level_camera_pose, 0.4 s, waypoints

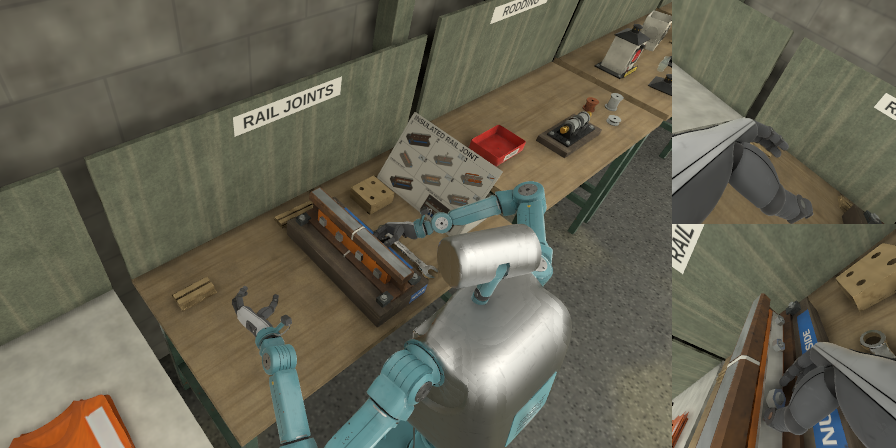R 235 1213 1033, -74 17 -65, -54 43 73, 22, tips 14 21 124, 15 73 125, 6 44 74. L -119 1148 765, 16 26 95, 99 0 -17, 72, tips 15 -3 125, 24 -90 125, 6 -90 125. Base. Camera 1329, 6 74 67, 100 -8 0
R559803508426517435446543573022t500500500i500500500m500500500 L470787441516526595599500483072t500500500i500500500m500500500 B500500500

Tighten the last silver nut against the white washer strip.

R561803510427518434446544572021t502502501
